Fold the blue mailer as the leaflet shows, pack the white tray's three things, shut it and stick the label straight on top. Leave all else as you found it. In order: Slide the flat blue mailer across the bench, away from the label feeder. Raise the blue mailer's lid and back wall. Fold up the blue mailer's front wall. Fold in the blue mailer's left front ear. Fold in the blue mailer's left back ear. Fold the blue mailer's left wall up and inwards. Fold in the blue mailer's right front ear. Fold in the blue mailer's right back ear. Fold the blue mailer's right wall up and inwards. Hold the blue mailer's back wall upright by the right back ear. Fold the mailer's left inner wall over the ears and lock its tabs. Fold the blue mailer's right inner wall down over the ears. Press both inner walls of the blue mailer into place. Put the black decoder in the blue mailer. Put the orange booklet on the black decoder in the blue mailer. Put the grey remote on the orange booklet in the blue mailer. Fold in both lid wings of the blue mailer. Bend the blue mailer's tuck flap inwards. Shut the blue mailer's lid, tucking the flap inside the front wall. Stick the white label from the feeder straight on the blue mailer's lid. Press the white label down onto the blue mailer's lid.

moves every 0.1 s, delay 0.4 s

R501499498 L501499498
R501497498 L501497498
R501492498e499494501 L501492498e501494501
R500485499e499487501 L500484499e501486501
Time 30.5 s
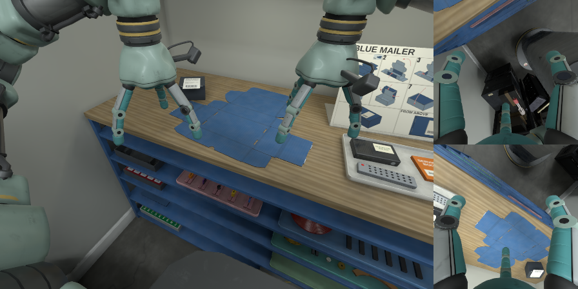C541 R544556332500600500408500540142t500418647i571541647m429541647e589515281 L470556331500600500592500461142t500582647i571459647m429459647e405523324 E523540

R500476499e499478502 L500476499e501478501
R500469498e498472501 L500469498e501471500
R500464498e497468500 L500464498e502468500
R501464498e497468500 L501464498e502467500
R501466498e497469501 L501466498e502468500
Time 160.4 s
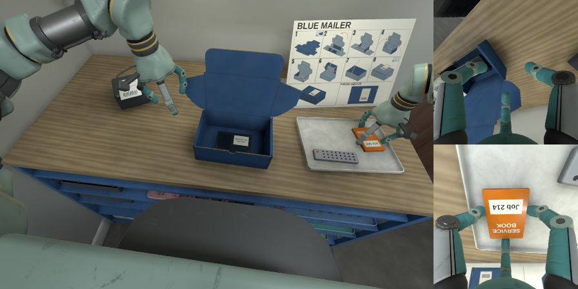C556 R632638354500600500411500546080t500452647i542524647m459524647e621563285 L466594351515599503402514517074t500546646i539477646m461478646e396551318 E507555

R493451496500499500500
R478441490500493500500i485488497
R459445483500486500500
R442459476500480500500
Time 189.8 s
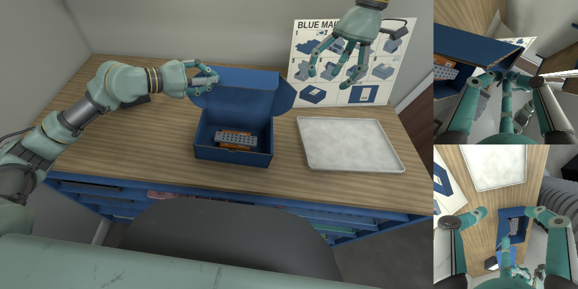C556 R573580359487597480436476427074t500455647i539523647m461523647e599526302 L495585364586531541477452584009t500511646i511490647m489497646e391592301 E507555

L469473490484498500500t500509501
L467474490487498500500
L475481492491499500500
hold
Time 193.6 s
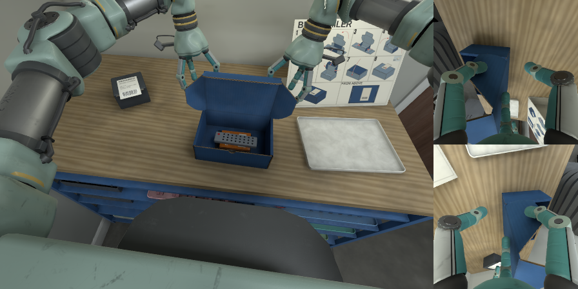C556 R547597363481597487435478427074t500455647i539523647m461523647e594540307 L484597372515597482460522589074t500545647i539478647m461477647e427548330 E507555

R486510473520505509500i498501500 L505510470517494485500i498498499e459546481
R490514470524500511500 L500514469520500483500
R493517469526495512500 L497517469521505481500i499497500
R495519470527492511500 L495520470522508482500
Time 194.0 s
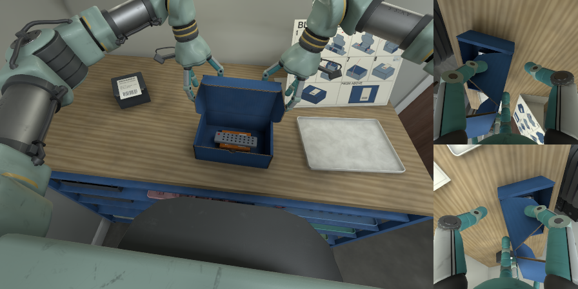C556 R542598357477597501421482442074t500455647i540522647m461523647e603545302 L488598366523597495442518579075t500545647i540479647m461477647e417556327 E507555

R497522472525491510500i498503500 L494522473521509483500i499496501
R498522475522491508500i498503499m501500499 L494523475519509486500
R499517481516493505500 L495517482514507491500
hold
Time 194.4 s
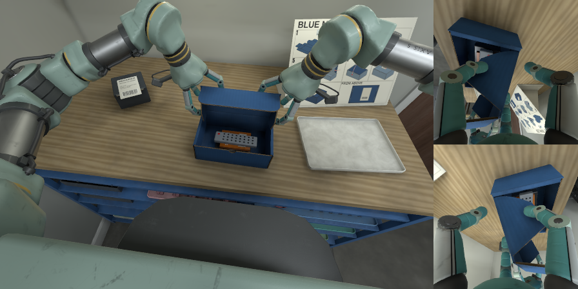C556 R539603350467591525422489438074t500455647i539521647m461522647e617555291 L489603357540591514444512582074t500545647i539479646m461478647e403571319 E507555

Ri499503500 Lm503499500
L500501498501501499500
Rm503501500 Lm504499500
hold
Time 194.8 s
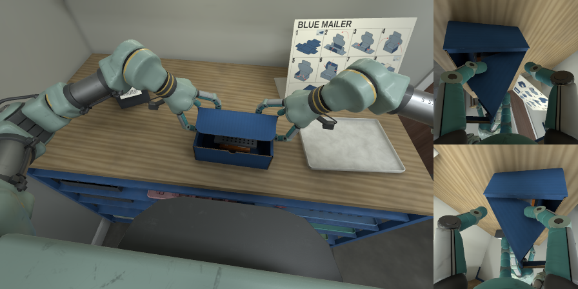C556 R538609344457580541429498430074t500455647i539522646m460522646e624564282 L488609351553580527452502588076t500545647i539477647m459478647e394581310 E507555

R499498498498501499500t500495500i503504501m499503501 L500499498499500502500t500505500i503497500m500497500
R500495495489505491500t500487500i512509500m490508500 L499495497494497512500t500513500i511492500m491492500
R501491493480509482500t500487500i514510500m487509500 L498491495488495523500t500512500i513491499m490491500
R501490492477509479500i513510499m487509499 L497489494486494526500i512491499m489491500
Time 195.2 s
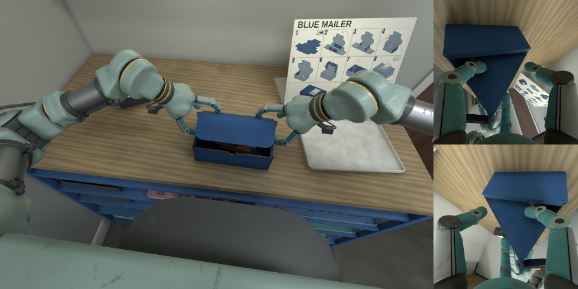C556 R538609343456579542430499429075t500455647i539523646m460523646e624565281 L488609351555579527454501589076t500545647i539476647m459477647e393582309 E507555

R502491493479507481500i508506499m491506499 L496491494487495524500i508494499
R503493492482506485500i501499500 L495493494488495520500i503498499m496496499
R502494491483506488500i497496501 L496494492488494518500i498503500m499498499
R502495491484506490500m501500500 L496495491488493515500i496504501m502499500
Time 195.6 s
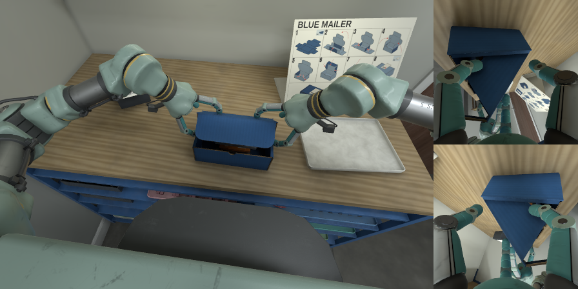C556 R539609342466588534426498433099t500443647i550531647m451529647e619558290 L487609350543587523451502587099t500557647i550470647m451471647e399574316 E507555

R501496491485507491500 L496496491489492513500i496504501m504501500
R501496492486508493500m505498501 L497496493489493512500m506502501
R501495493486508493500m506497501 L497495495489493512500m507503501
R500493496485506493500m507497501 L499493497488495513500m508503501
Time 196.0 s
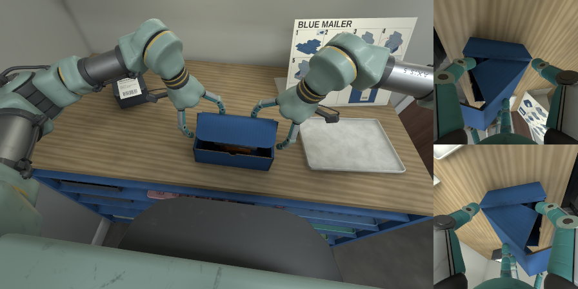C556 R540607339483597517421497439108t500442647i553531647m443533646e611550296 L485607348522597512445502584108t500558647i553468646m443467646e407565322 E507555

R500492498484503492500m507497501 L500492499487497514500m508503501
R500493500482501493500m507497501 L501492500485500513500m508503501
R500493502481499495500m507497501 L501493502481501510500m507503501
R500494502479500498500m506498501 L501494502479500508500m507502500
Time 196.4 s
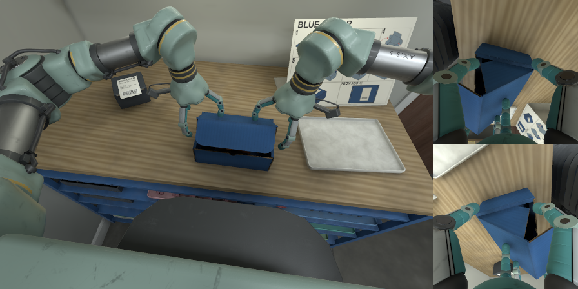C556 R541606337491600503416495446106t500441647i551530647m444532646e606546301 L484606346509600501438505579104t500558647i550471647m445468646e413559326 E507555

R499494502478501501500 L501495502477499506500
R499495501478503502500m505498500 L502495501478497505500
R498495500480505501500m504499500 L502495500480495505500m502500500
R497495498485508499500 L502495498486492506500m500500501
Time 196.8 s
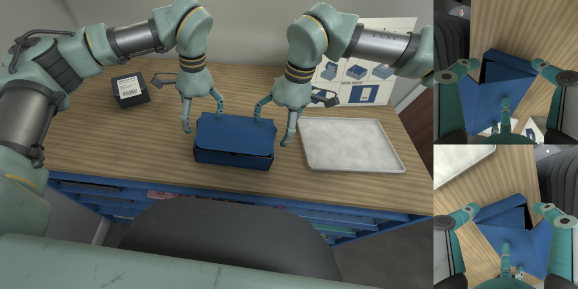C556 R541605337498599487415491449103t500441647i551530647m448530647e600543304 L484604346498599487437508577100t500558647i550471647m450471647e420554328 E507555

R496495496490511497500m502500500 L502495495492489506500m497499500
R495495493496514494500m501501500 L502495491500485507500m496499500
R494496490501518493500m499501500 L503495488505481507500
R493498488505521495500m499502500 L503498486507478504500
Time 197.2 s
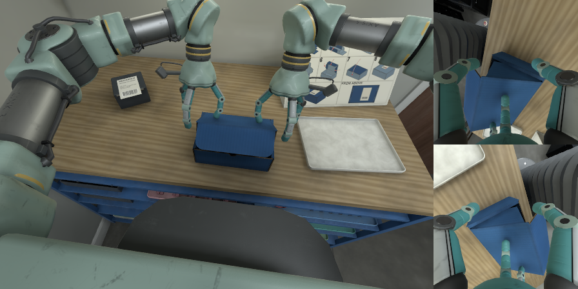C556 R541603337496593462413478456100t500441647i551530647m452528647e592542308 L484603346492592462433524571098t500558647i550471647m454472647e430550330 E507555

R492501487507525499500m498502500 L503500486508475499500
R493503487509525503500m498502500 L503503485508474495500
R493505488510524505500m497502500 L502504486509474492500
R494505490512518505500 L502504488511480491500
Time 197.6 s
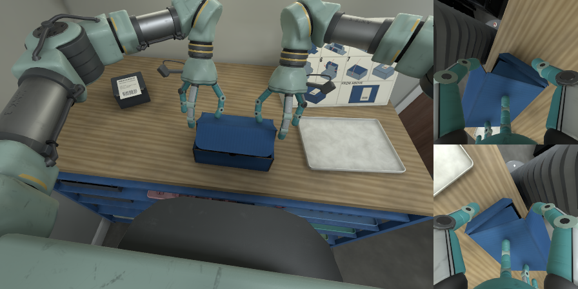C556 R539602335495591459406481471100t500441647i551530647m452528647e592542308 L485602344492591459421519558100t500558647i550471647m451471647e429551330 E507555

R496504492512512503500 L501504491511486492500
R497502495510506502500 L500502494509493495500
L500501497
R499500498
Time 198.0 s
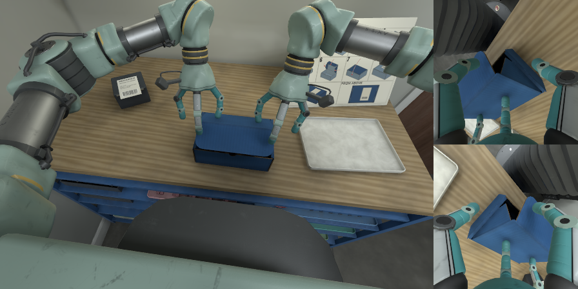C556 R537603333485594469402481491101t500441647i551530647m450529647e599547305 L486603340504594466410518540100t500558647i550471647m450471647e422558328 E507555

hold
hold
hold
hold
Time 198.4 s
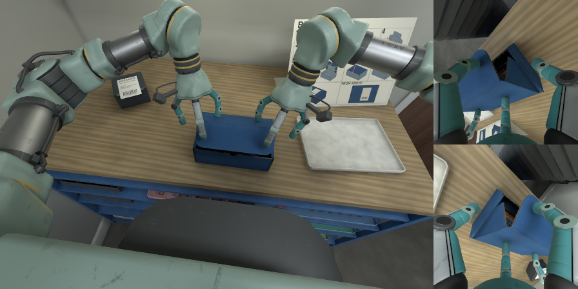C556 R536604331480596481402479499102t500441647i551530647m449530647e605551301 L487604339514596477407521531100t500558647i550471647m450471647e416564326 E507555

hold
Rm500499500
R500500498
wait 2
R499501499505501499500t500504500i498498500m504498500 L501502499507501498500t500495500i497502500m504502500
R498503500510501498500t500511500i491494500m510494500 L502505499513501496500t500487500i490506500m510506500
R498504501514500498500t500511500m511494500 L502506500517502496500m510506500e491514494
R498504501515499498500i491495499m511493500 L502505500517502497500i501499500m510506500
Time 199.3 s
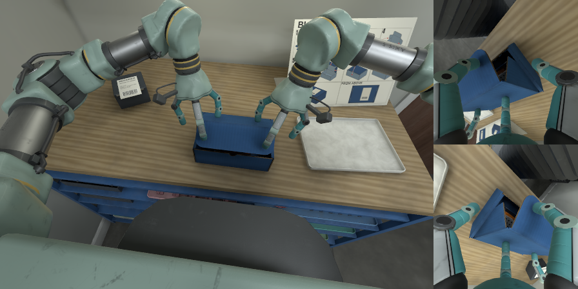C556 R536604331479596482402479499103t500441647i551530647m448530647e606552301 L487604339514596477407521531101t500558647i550471647m450471647e416565326 E507555

R498504501515498498500t500504500i491495500m510494500 L503504501516503498500t500496500m509505500
R497504502514498497500t500503500i500500499m505497500 L503503502514502498500t500496500m500499500
R498503502513498497500t500504500i501501500m498501500 L503503502513503499500t500496499i491505499m505503499
R498503503512498497500t500505500m497502500 L503502502512503499500t500495499i487507499m506503499
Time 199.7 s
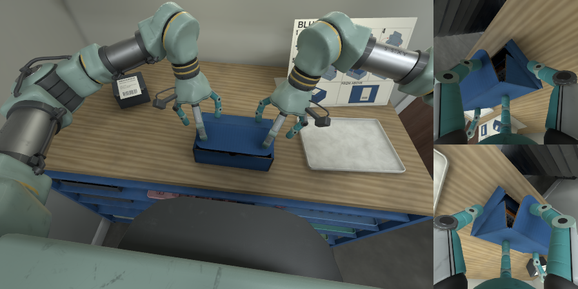C556 R535605332480597490402480498088t500450647i545526647m453527646e607552300 L487606339516598486408520534087t500548647i546474647m455474647e414567325 E507555

R498502503512498498500t500505499i490495499m508495499 L503501501511503499500t500496499i488507499m507504499
R498501503511498499500t500505499i489494499m511494499 L503501502511503498500t500495499i490506499m507504499
R498501502511497499500t500504499i489494499m511494499 L502501502509503498500t500497500
R498501502509497500500t500504499i491495499m509496499 L502501502508503498500t500498500
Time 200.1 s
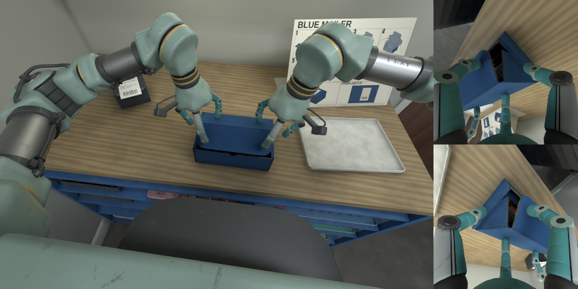C556 R535607333483598504402483493078t500455647i543524646m459523647e608553299 L488607341518598502409516539081t500543647i548472647m459476647e412569324 E507555

R498501502507497500500t500498501i498499501m501500501 L501500501t500504501i497502501m500499501
R499500501505498500500 L500500500503502499500t500505501i497501501
L500499500
R500500500
